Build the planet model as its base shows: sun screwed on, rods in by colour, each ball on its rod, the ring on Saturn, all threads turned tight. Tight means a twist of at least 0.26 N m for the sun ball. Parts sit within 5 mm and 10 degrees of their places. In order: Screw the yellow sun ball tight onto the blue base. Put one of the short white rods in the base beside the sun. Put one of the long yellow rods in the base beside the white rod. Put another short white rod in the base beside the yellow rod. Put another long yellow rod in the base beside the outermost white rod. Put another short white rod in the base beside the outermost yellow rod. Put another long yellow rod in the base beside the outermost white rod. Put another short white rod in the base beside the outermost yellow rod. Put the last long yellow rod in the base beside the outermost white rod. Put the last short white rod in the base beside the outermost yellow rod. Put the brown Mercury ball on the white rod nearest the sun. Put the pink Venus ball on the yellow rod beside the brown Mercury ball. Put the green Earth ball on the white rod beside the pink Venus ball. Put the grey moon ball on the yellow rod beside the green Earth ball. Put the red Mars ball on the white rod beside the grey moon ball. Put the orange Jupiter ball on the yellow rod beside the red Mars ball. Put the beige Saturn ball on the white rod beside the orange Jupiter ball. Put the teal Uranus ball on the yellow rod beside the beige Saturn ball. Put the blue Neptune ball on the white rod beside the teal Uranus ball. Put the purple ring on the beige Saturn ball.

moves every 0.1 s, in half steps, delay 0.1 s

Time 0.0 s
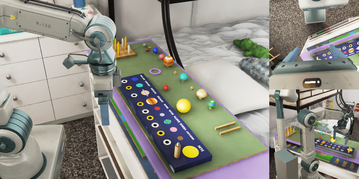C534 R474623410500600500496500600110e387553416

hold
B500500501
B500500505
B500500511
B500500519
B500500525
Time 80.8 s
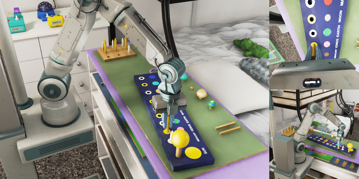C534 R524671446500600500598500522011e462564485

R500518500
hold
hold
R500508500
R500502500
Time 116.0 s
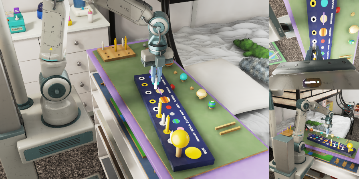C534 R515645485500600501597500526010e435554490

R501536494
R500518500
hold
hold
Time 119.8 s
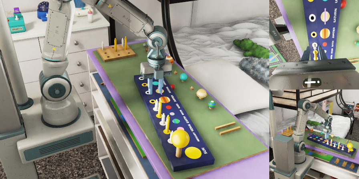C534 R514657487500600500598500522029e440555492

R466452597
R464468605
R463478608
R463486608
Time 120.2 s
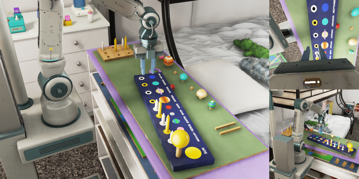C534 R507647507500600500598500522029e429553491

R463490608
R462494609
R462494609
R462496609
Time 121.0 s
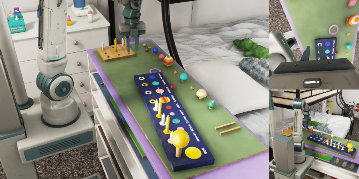C534 R492644553500600500598500522029e429554498

R463496608
R462496609
R462496609
R462494609
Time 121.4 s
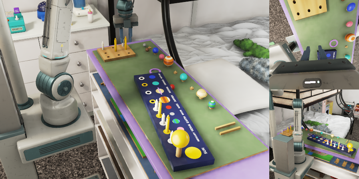C534 R484643576500600500598500522029e433556508

R462496609
R463502608
R463508608500500500500
R463516608
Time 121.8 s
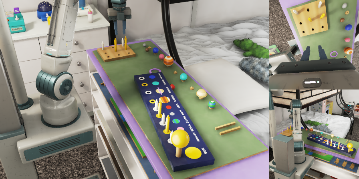C534 R477643598500600500598500522029e437561521

R465524602
R472540581501500502500
R481552558
R491548530
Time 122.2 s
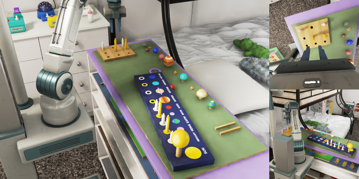C534 R470649618500600499598500522029e440570537

R497534509
R501516497
R501504497
hold
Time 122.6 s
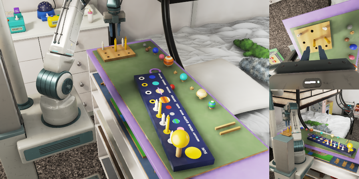C534 R469655620500600500598500522029e441573541

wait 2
R502508499
R500522500
R500544500
R500560500
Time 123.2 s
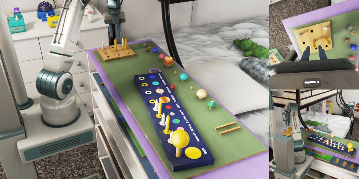C534 R469657620500600500598500522029e441573541

R502568499
R500564500
R500548500e512514511
R499530498
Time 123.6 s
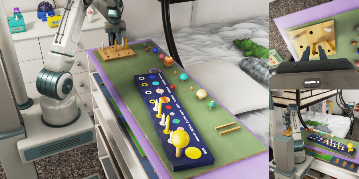C534 R469670620500600500598500522029e442576545

R501512497
hold
hold
R500500500500500500471
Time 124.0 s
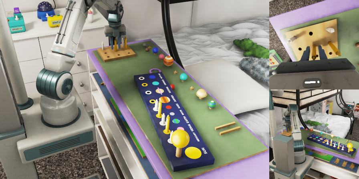C534 R469674620500600500598500522029e444577545

hold
hold
hold
hold
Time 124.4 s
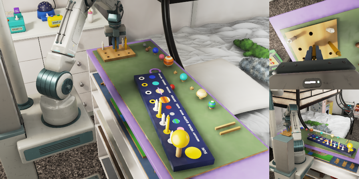C534 R469674620500600500598500522011e444577545

hold
R500488500
R502474499
R503454493
R505440482
R516434456
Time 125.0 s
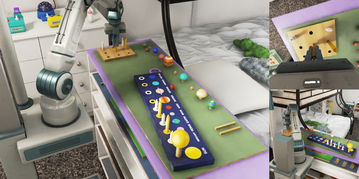C534 R469669620500600500598500522011e443576544

R526440427
R535450408
R537462399
R536472395
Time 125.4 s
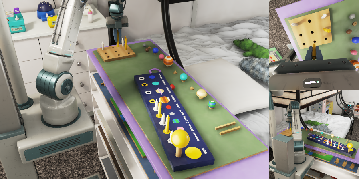C534 R473658609500600501598500522011e441567532

R536478395
R538482394
R539486393
R539486393
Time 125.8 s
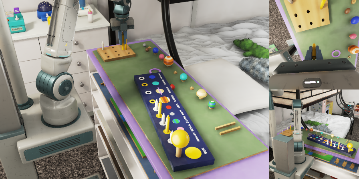C534 R481653587500600501598500522011e438560517

R538486394
R539486395
R539488395
R539488393
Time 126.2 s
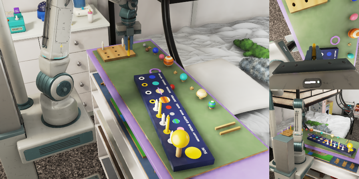C534 R488650565500600500598500522011e434556505

R539486393
R538486394
R538486394499500498500
R538488394
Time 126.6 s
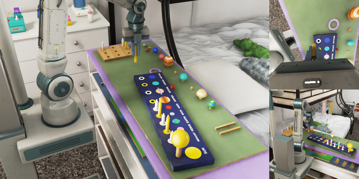C534 R497647543499600500598500522011e430554497

R539488393
R540494394
R540498394
R538508394
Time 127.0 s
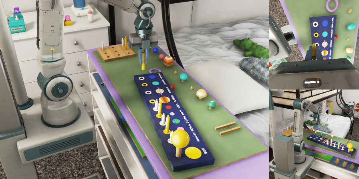C534 R505645518500600500598500522011e428553492

R537518399500500500500
R528536419
R520548444
R510544472
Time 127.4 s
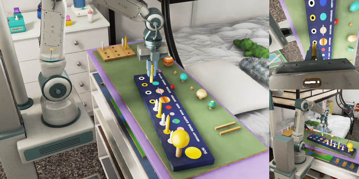C534 R513648497500600501598500522011e433554491

R503532491
R499516498
hold
hold
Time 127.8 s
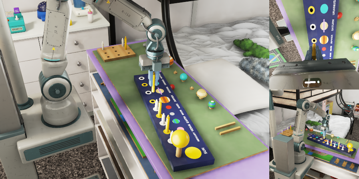C534 R514656494500600500598500522011e437555492

hold
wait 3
R501512502
R501526502
R499546503
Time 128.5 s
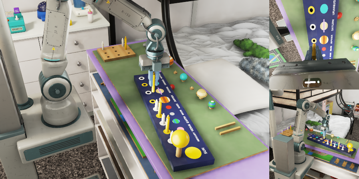C534 R514656494500600500598500522011e437555492

R498556501
R498552501
R500540500
R500532500
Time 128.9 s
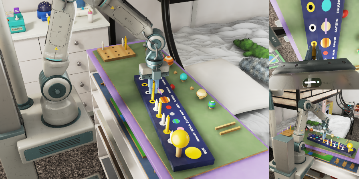C534 R514666494500600500598500522011e443556494

R500530500
R500530500
R498526501
R498518501
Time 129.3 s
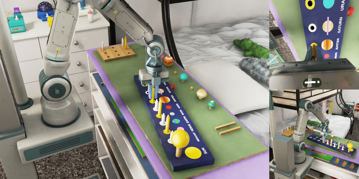C534 R514672494500600500598500522011e446558495

hold
hold
R501508502
R501502502
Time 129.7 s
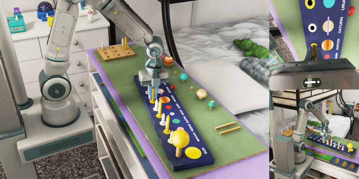C534 R514672494500600500598500522011e446558495

hold
R501502502500500500518
hold
hold
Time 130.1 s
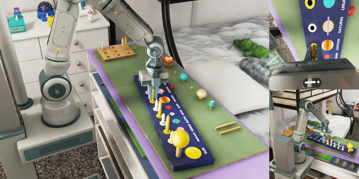C534 R514673494500600500598500522028e446558495

R500498500
hold
hold
R500500500
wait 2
R500490500
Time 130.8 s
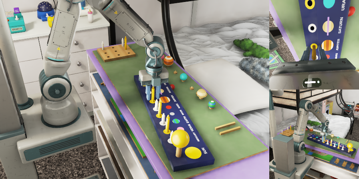C534 R514673494500600500598500522029e446558495

R500474500500498500500
R498448501500494500500
R498428504500490500500
R497408509500488500500
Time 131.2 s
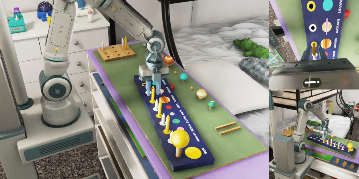C534 R514665494500600500597500525029e443557494

R494396516500486500500
R489392527500484500500
R482396538500484500500
R476406554500484500500
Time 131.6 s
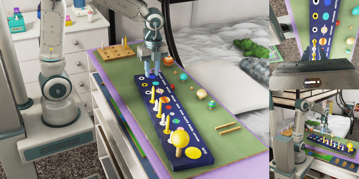C534 R512644498501600500594499535029e431554491

R469420569501486502500
R461440583501486502500
R456462594500484500500
R451484600500484500500
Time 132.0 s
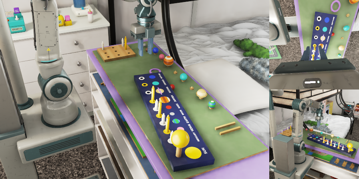C534 R506629511500600500590500543029e423553488

R449502601500484500500
R451514600499484503500
R452520601501484502500
R452522601501486502500
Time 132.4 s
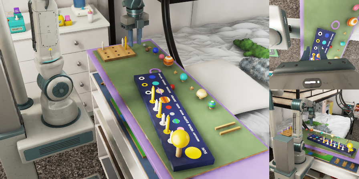C534 R495629534500600499584500555029e421553489

R449522601500486500500
R452520601500484500500
R452522601502484499500
R451522600503484501500
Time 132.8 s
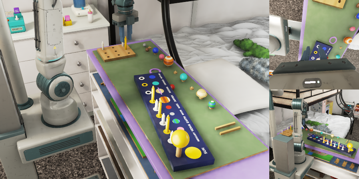C534 R485633556500600499577500563029e424553495

R451520600501484502500
R452520601501484502500
R452522601500486500500
R451522600502486499500
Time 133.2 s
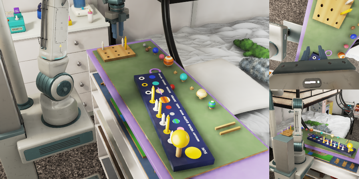C534 R474638577500600500570500572029e430555504

R451522600502484499500
R452522599501484502500
R452524599501484502500
R452530599500486500500
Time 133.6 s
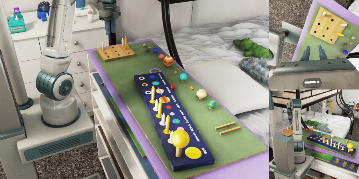C534 R464643598500600500561501579029e435559517

R452534599502484499500
R455542595502484499500
R459550587503486501500
R468558567501488502500
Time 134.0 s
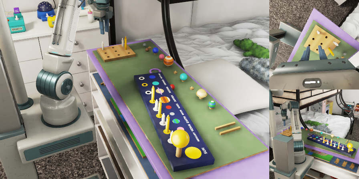C534 R455650618500600500552500585029e438567533

R478562546500488500500
R489550524
R496534508
R502516499
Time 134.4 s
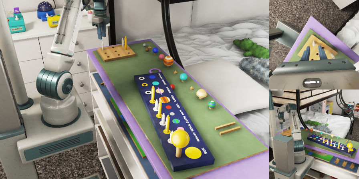C534 R450662627500600499546500589029e439575544

hold
hold
hold
hold
R499510498500498500500
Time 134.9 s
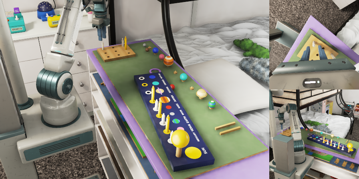C534 R451663627500600500546500589029e439575545

R499522498
R499540498
R500550500
R502544499
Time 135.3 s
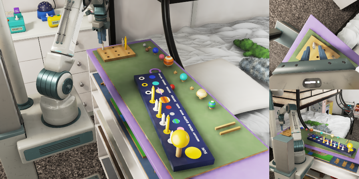C534 R451667627500600500546500589029e440576546

R502530499
R499514498
hold
hold
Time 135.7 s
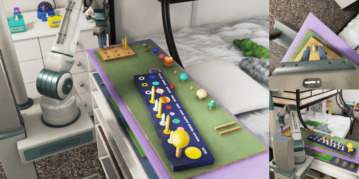C534 R451674626500600500546500589029e440578548

R500500500500500500471
hold
hold
hold
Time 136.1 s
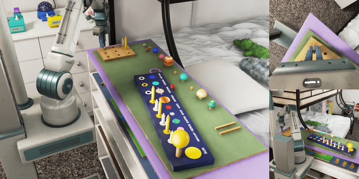C534 R451674626500600500546500589011e440578548

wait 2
R500488500
R502476499
R503456493501504502500
R507442486500508500500
R520436461500512500500
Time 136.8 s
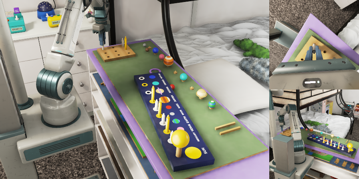C534 R451670626500600500546500589010e440577546

R534440435500516500500
R545450415500520500500
R549460408500520500500
R550472405498520501500
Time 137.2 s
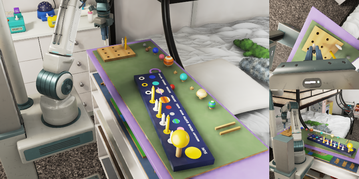C534 R456659617500600500554500584010e438568534

R550476402498520501500
R550482402499520498500
R550484402499520498500
R550486402498520501500
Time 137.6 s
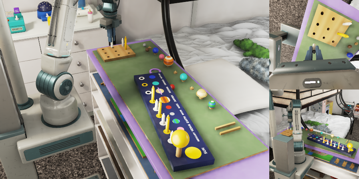C534 R467652594500600501567500574010e436560519

R553486403498520501500
R551486404500520500500
R550486402499520498500
R552486401499520498500
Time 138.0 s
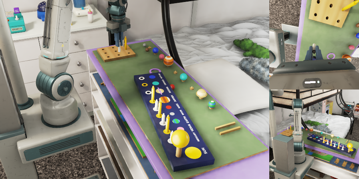C534 R478650574500600501577500563010e432556507

R552486401500520500500
R551486404500518500500
R550486402498518501500
R552488401497520499500
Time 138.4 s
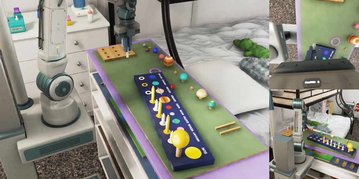C534 R488647553500600501586500552010e429554498

R552490401499520498500
R552494401500520500500
R551498404500520500500
R551508404498520501500
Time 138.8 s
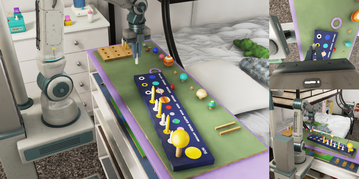C534 R499645532500600501592500539010e427553493

R549520408497518499500
R538536427499516498500
R525546450499514498500
R512542475500510500500
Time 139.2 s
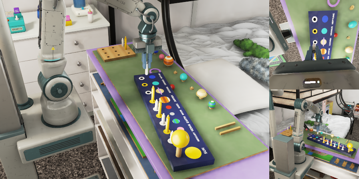C534 R508647515500600500596500528010e431554493

R504532492
R502516499
hold
hold
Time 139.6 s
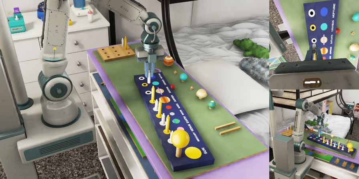C534 R510655511500600500598500522010e435555494

hold
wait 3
R498512501
R498526501
R499544503
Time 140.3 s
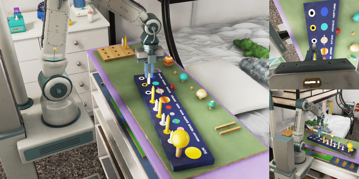C534 R510657511500600500598500522010e435555494

R499556503
R500552500
R500540500
R499532498
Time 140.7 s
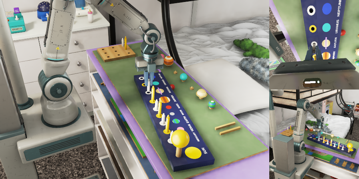C534 R510667511500600500598500522010e441556497

R500530500
R498528501
R498526501
hold
